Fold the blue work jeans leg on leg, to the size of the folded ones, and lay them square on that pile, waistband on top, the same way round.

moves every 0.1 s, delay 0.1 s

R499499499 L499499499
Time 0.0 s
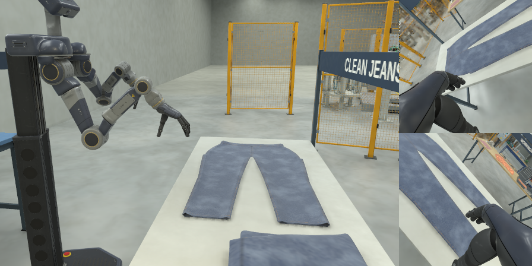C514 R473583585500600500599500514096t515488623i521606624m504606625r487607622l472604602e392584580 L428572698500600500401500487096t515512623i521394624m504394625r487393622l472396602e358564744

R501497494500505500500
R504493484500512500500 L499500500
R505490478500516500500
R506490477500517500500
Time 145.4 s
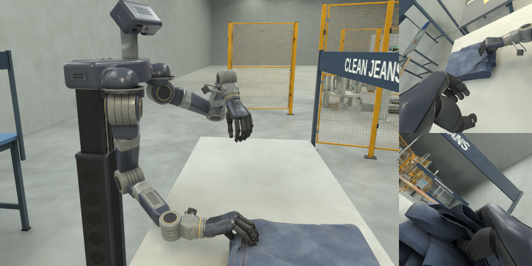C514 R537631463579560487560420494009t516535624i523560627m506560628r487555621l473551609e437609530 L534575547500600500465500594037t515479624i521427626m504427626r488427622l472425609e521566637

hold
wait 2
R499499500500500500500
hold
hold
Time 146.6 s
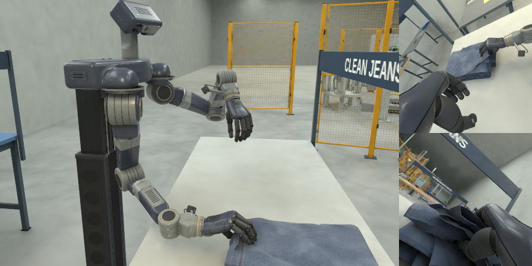C514 R536631464578562488561421491016t515534624i521564626m504565626r487563621l471562610e436608531 L534575547500600500465500594037t515479624i521427626m504427626r488427622l472425609e521566637

R498499501501500503500t499483500i499512499m500512499r500514500l501511499
R499499500501500503500t500486500i500509499m500506500l501508499
R499500500501500503500t500487500i500502500m500501500r500503500l501506499
R499501499500500503500t500488500i500499500r500499500
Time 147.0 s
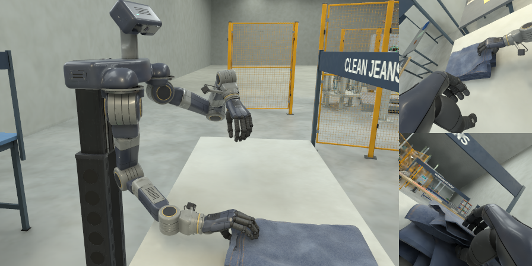C514 R535630464575565488564424489039t515522623i521577625m504576625r487576621l472575609e436608531 L534575547500600500465500594037t515479624i521427626m504427626r488427622l472425609e521566637

R499501499500500503500t500488501i500497501
R498501500500500503500t500496501i500500501r500496500l500496500
R498501500501500503500t500505501i500498500m500498500r500496500
R499501500501500503500t500511499i500496499m500497499
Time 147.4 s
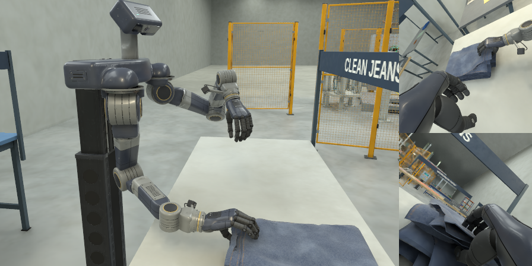C514 R535631464572568489567427489037t515523623i521575626m504574625r487572621l473574609e435608531 L534575547500600500465500594037t515479624i521427626m504427626r488427622l472425609e521566637

R499500499t501510499i500495499m500496499r500497500l500498500
R499499499t500505499r500497500l500498500
Rt500500501r500497500l500497500
Rt500498501i500499500m500499501r500497500l500497500
Rt500498501
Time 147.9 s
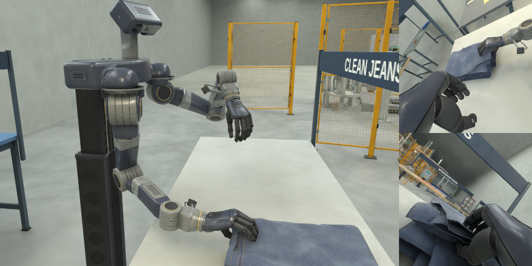C514 R535631464571569489568428489028t516528624i521571625m504571625r487567621l473569609e435608531 L534575547500600500465500594037t515479624i521427626m504427626r488427622l472425609e521566637

Rm500499500r500498500l500498500
Rr500498500l500498500
R499500499t500499500m500499500
hold
R499500499
Rt500499500
hold
R498500500500500501500
R495499501500500504500
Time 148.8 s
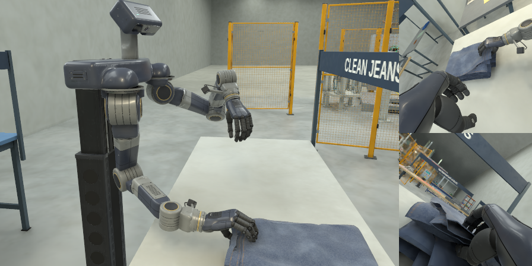C514 R535631464571569489569428489029t516526624i521571625m504570625r487566622l473567609e435609531 L534575547500600500465500594037t515479624i521427626m504427626r488427622l472425609e521566637

R492498501501500506500
R491498501501500507500
R491498501501500507500
R492498501501500508500
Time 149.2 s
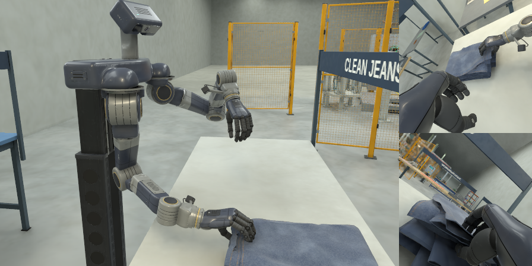C514 R532630464564576490575435488029t516526624i521571625m504570625r487566622l473567609e434608532 L534575547500600500465500594037t515479624i521427626m504427626r488427622l472425609e521566637

R491499501501500508500
R489499501501500507500
R486499502501500507500
R485499501501500507500
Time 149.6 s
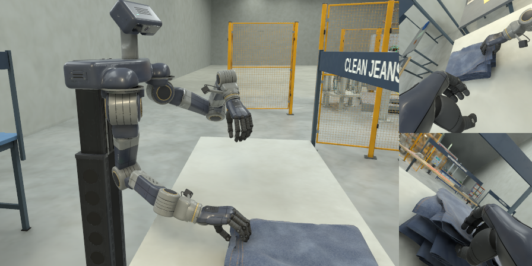C514 R527630465555583491582444487030t516526624i521571625m504570625r487566622l473567609e434607533 L534575547500600500465500594037t515479624i521427626m504427626r488427622l472425609e521566637

R486500502501500507500
R486500502501500508500t499497500m500501500r500502500l500503500
R485499502502500508500t499493500i500503500m500504500r500509500l500509500
R483498502502500507500
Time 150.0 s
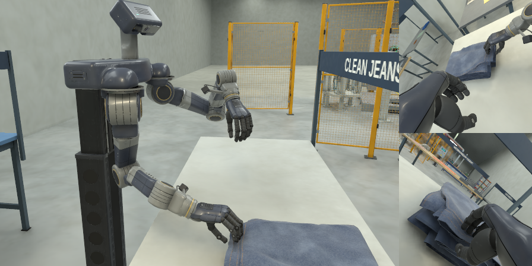C514 R521630466545589492588454486031t515525624i521571625m504570625r487567622l473569609e433607535 L534575547500600500465500594037t515479624i521427626m504427626r488427622l472425609e521566637

R482498502501500507500m500503500
R483497502501500507500
R484495502501500508500e503500501
R486490502501499508500
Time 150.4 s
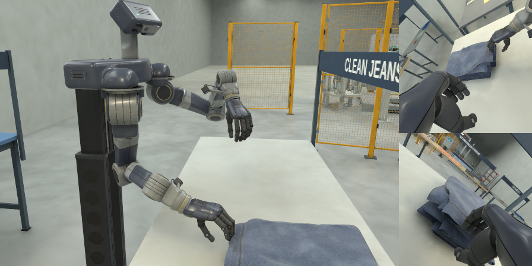C514 R513630467535593494592464485040t514519624i521574625m504574625r487575622l473576609e434606536 L534575547500600500465500594037t515479624i521427626m504427626r488427622l472425609e521566637

R488485501501500507500
R489482500501500507500
R489482500501500507500
R490483500501500507500
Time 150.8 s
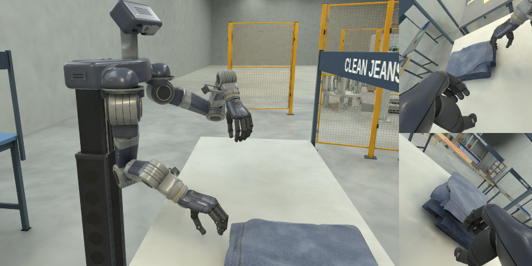C514 R508623468524597496596475484040t514519624i521574625m504574625r487575622l473576609e434608532 L534575547500600500465500594037t515479624i521427626m504427626r488427622l472425609e521566637

R491485500502500507500
R494491500
hold
hold
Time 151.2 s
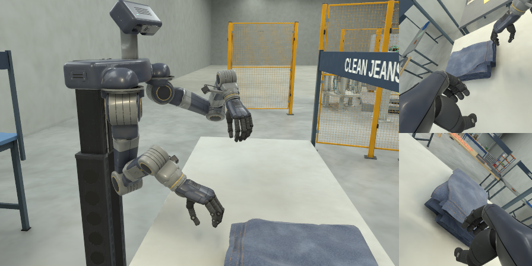C514 R505618468517598497597483484040t514519624i521574625m504574625r487575622l473576609e435610526 L534575547500600500465500594037t515479624i521427626m504427626r488427622l472425609e521566637

hold
R496497492t501496501i500505501m500504500r500505500l500505500 L496500504501499500500t500504501i500496500m500496500r500496500l501495500
R492495484500499500500t501487501i500513501m500513500r500513500l500513500 L494500507t500513501i500487500m500488500r500487500l501487500
R491495481t500480500i500521500m500520500r500518501l500515499 L494499507500499499500t500520500i500480500m500480500r500480500l501485499
R491495482t500475499i500521500m500525500r500522500l500517495 L494499507t500525499i500476500m500476500r500477500l500483496
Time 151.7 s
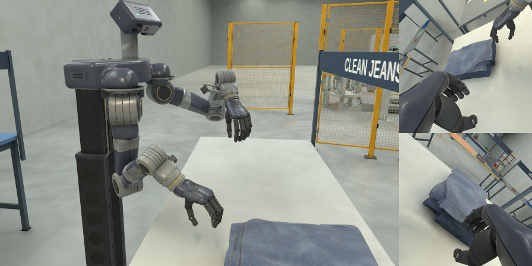C514 R503617463517599498597483485057t515511625i521583626m504583626r487583622l472586610e437612520 L533576549500600500464500593054t515487625i521419626m504419626r488418622l473415610e520567638

R490494482t500480498i500519498m500520500r500520499l500513495 L494500508500499500500t500521498i500480498m500478499r500480499l500487495
R491494482r500513499 L494500509t500513498m500487499r500487499l499488495
R491495482l499507496 L494499508500499500500l499493496
R491495482 L494499508500498500500i500496499
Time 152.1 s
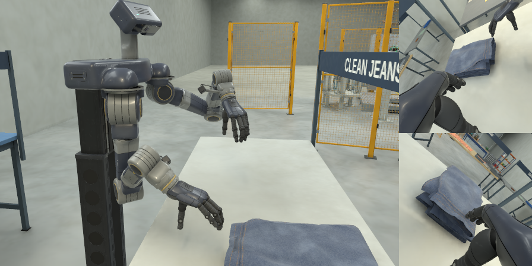C514 R499614455517598498597483485096t515488623i521605624m504606626r487606621l473601604e439614511 L530576553500600500463500593096t515512623i521398626m504394625r488394622l472398604e517568641

R491495482 L494500508l500498499
R490494482 L493500507l501500500
R490494482 L494499508500499500500l501500500
R491495482 L494499508
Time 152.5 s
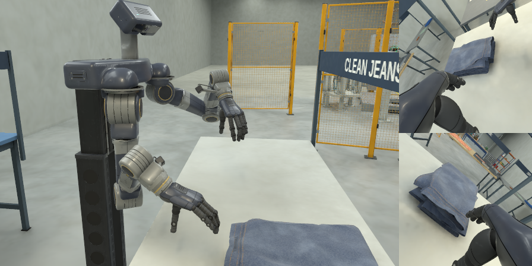C514 R495612447517598498597483485096t515488623i521606624m504606626r487607621l472604602e440615502 L528576556500600500461500592096t515512623i521395625m504394625r488393621l472396602e515569644

R491495482 L494500508501499500500l500499500
R491494482 L494500508
R491494482499500500500 L494499508500499500500
R491495482 L494499508
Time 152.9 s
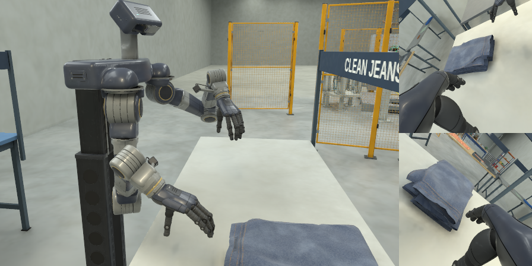C514 R491610439517598497597483485096t515488623i521606624m504606626r487607621l472604602e440615493 L526576559500600501459500591096t515512623i521395625m504394625r488393621l472396603e513570646

R490495482 L494500508500499500500
R491494482 L494500508500499500500
R491494482e495496481 L494499509500499500500
R491494482 L494499509500499500500
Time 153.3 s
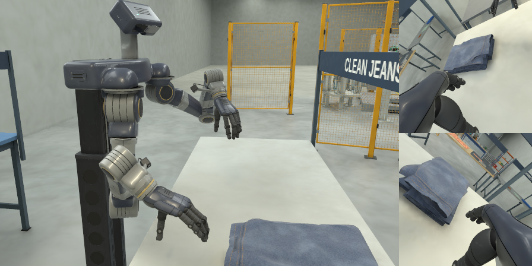C514 R487608431517598497597483485096t515488623i521606624m504606626r487607621l472604602e439613485 L524576563500600500458500591096t515512623i521395625m504394625r488393621l473397603e510572649

R490494482 L494500508500498500500
R491495484 L494500507
R495497490 L496500505
hold
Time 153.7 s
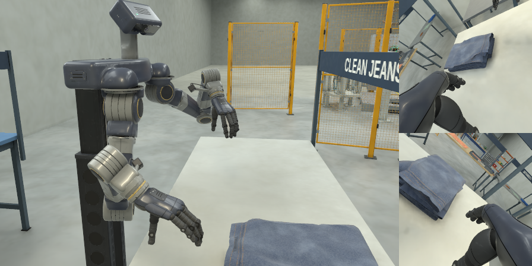C514 R484606423517598497597483485096t515488623i521606624m504606626r487607621l472604602e438612479 L522575566500600500456500590096t515512623i521395625m504394625r488393621l473397603e507573651

hold
R499499501
hold
hold
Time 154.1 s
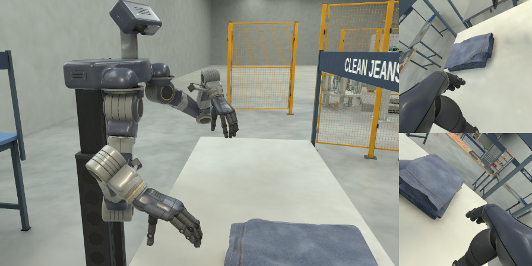C514 R484605423517598497597483485096t515488623i521606624m504606626r487607621l472604602e438612479 L522576566500600500456500590096t515512623i521395625m504394625r488393621l473397603e507573651

hold
hold
hold
hold
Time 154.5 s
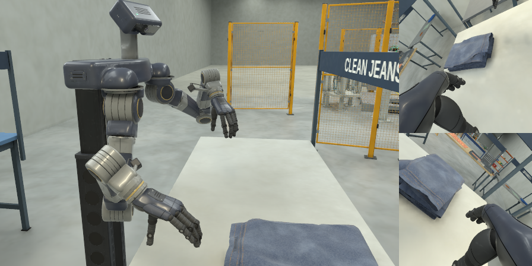C514 R484605423517598497597483485096t515488623i521606624m504606626r487607621l472604602e438612479 L522576566500600500456500590096t515512623i521395625m504394625r488393621l473397603e508573651

done
